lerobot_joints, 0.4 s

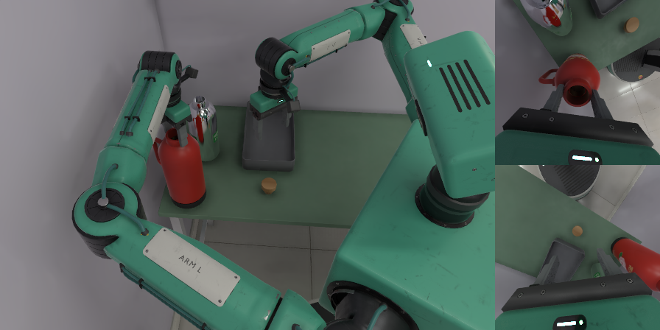R joints 103 50 -91 124 -78 93 -85, 460 -198 276, 0 0 -100, 36 93 0, 76. L joints 96 6 -89 69 95 -94 142, 660 -46 262, 0 0 -100, -98 19 0, 53. Torso joints 645. Base. Camera 113 408 957, 37 -53 -77, -82 -57 -1
{"right_j1.pos": 102.5, "right_j2.pos": 50.5, "right_j3.pos": -90.8, "right_j4.pos": 123.9, "right_j5.pos": -78.4, "right_j6.pos": 92.7, "right_j7.pos": -85.2, "right_grip.pos": 69, "left_j1.pos": 95.9, "left_j2.pos": 6.4, "left_j3.pos": -88.9, "left_j4.pos": 68.8, "left_j5.pos": 94.9, "left_j6.pos": -93.5, "left_j7.pos": 141.7, "left_grip.pos": 49, "t1.pos": 645.2, "forward.pos": 0.0, "left.pos": 0.0, "turn_left.pos": 0.0}

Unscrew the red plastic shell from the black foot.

{"right_j1.pos": 102.6, "right_j2.pos": 50.5, "right_j3.pos": -90.8, "right_j4.pos": 124.0, "right_j5.pos": -78.3, "right_j6.pos": 92.8, "right_j7.pos": -85.2, "right_grip.pos": 69, "left_j1.pos": 95.7, "left_j2.pos": 6.5, "left_j3.pos": -88.4, "left_j4.pos": 68.9, "left_j5.pos": 94.5, "left_j6.pos": -93.8, "left_j7.pos": 107.6, "left_grip.pos": 66, "t1.pos": 645.0, "forward.pos": 0.1, "left.pos": 0.0, "turn_left.pos": 0.0}
